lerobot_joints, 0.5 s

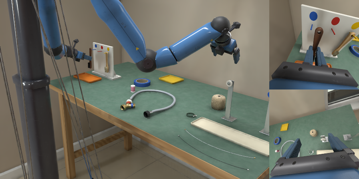R joints 40 27 96 37 -93 149, 602 -481 337, 68 21 -70, 12 -98 -18, 94. L joints 53 12 69 66 -52 99, 539 555 141, 91 1 -41, 1 -100 1, 13. Torso joints 799. Base. Camera -590 -1169 666, 63 69 -35, 74 -67 0
{"right_j1.pos": 40.1, "right_j2.pos": 26.8, "right_j3.pos": 95.6, "right_j4.pos": 36.9, "right_j5.pos": -93.1, "right_j6.pos": 149.1, "right_grip.pos": 100, "left_j1.pos": 52.8, "left_j2.pos": 12.4, "left_j3.pos": 69.2, "left_j4.pos": 65.5, "left_j5.pos": -52.2, "left_j6.pos": 99.0, "left_grip.pos": 14, "t1.pos": 798.8, "forward.pos": 0.0, "left.pos": 0.0, "turn_left.pos": 0.0}

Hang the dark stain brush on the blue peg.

{"right_j1.pos": 40.1, "right_j2.pos": 26.8, "right_j3.pos": 95.6, "right_j4.pos": 36.8, "right_j5.pos": -93.1, "right_j6.pos": 149.1, "right_grip.pos": 100, "left_j1.pos": 53.4, "left_j2.pos": 15.3, "left_j3.pos": 64.1, "left_j4.pos": 67.2, "left_j5.pos": -51.9, "left_j6.pos": 96.0, "left_grip.pos": 0, "t1.pos": 798.8, "forward.pos": 0.0, "left.pos": 0.0, "turn_left.pos": 0.0}
